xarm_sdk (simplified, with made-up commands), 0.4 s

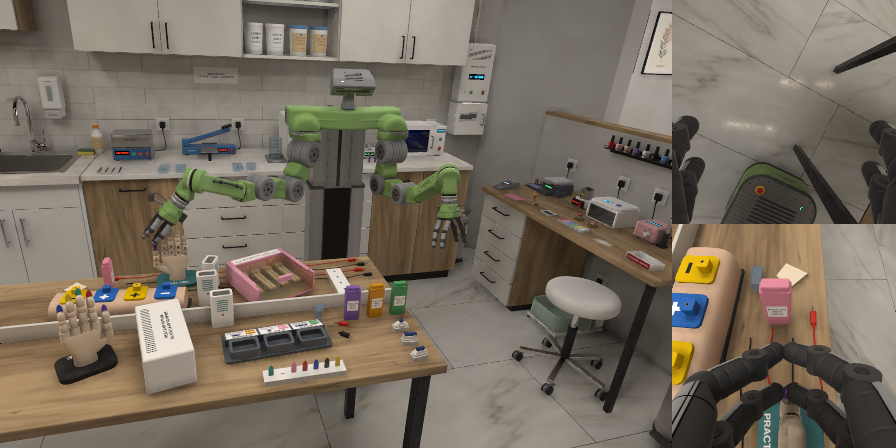R 433 -794 183, 3 -63 -77, -100 -4 -1, 0, tips 19 -6 146, 18 7 146, -18 8 147, -18 -8 147. L 542 283 141, 27 2 -96, 45 -89 10, 126, tips 18 74 147, 18 -74 147, -18 -74 147, -18 74 147. Base. Camera 1943 -569 836, -89 25 -38, 25 97 5
right.set_servo_cartesian([432.9, -794.3, 182.6, -179.4, -39.3, -87.8])
right.set_gripper_position(0)
right.move_thumb(18.7, -6.5, 145.7)
right.move_index(18.4, 6.8, 145.9)
right.move_middle(-18.4, 7.7, 146.6)
right.move_ring(-18.4, -7.6, 146.7)
left.set_servo_cartesian([541.5, 282.5, 140.9, 173.9, -14.3, 28.1])
left.set_gripper_position(850)
left.move_thumb(18.4, 74.0, 146.6)
left.move_index(18.4, -74.1, 146.5)
left.move_middle(-18.4, -74.1, 146.5)
left.move_ring(-18.4, 74.1, 146.5)
base.move(0.0, 0.0, 0.0)

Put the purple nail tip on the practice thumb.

right.set_servo_cartesian([433.1, -794.7, 178.7, -179.4, -39.3, -87.8])
right.move_thumb(18.7, -4.6, 144.9)
right.move_index(18.4, 3.0, 144.1)
right.move_middle(-18.4, 2.0, 143.8)
right.move_ring(-18.4, -2.0, 143.8)
left.set_servo_cartesian([541.6, 282.6, 140.9, 173.9, -14.3, 28.1])
base.move(0.0, -0.2, 0.0)
